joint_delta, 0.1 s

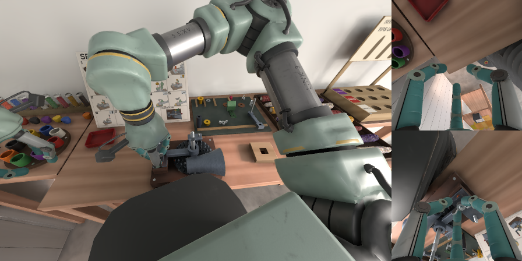R joints 117 14 -92 122 -95 97 -105, 321 -1 110, 0 0 -100, 100 1 0, 22, tips 0 -19 147, 17 8 147, -17 11 147. L joints 123 55 -100 118 -106 118 -83, 395 268 148, 1 0 -100, -27 -96 -1, 45, tips 0 30 146, 27 -15 147, -26 -16 146. Torso joints 194. Base. Head -22 47. Camera 99 -28 429, 63 -26 -73, -37 -93 0

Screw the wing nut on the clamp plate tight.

R491493508490491513853499t500500499i499501500m501499500 L500500500500500500500501t500500500i500500500m500500500 B500500500
